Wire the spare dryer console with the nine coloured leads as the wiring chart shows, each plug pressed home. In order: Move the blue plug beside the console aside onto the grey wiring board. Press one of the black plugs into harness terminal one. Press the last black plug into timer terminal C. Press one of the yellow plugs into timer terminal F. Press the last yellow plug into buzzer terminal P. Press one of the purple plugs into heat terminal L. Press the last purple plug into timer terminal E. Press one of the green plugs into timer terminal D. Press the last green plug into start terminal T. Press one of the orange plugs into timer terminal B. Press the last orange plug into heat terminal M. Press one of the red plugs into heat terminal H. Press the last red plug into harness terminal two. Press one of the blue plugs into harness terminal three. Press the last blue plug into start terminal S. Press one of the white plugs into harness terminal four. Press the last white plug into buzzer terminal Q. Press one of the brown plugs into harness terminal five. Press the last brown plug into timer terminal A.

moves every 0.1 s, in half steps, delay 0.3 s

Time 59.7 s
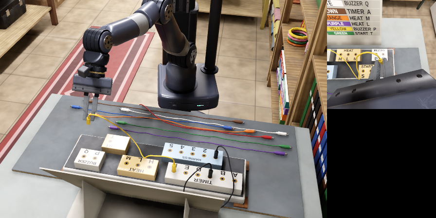C540 R447680447487581443401486502011e495639554

R504574495491508496500
R502566501494504498500
R500546503
R499524504
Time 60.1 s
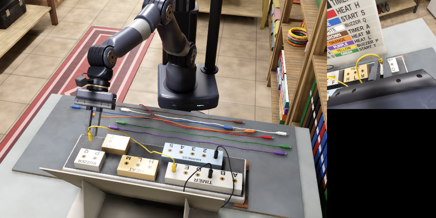C540 R449690439487572432402499518011e495639554

R500508503500500500500
hold
hold
hold
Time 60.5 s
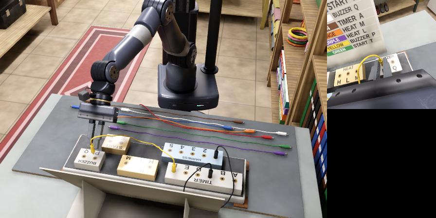C540 R449699439486571431402500519011e495640554

R503508500
R507518498
R506522499
R502518501
R500520503
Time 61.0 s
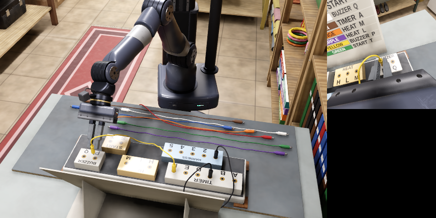C540 R450700439486571431402500519011e495640553

R500524503
R502526501
R502530501
hold
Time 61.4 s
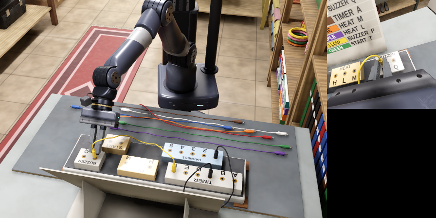C540 R450704439486570430402500519011e495640553

hold
R502512501
R502506501
R502500501
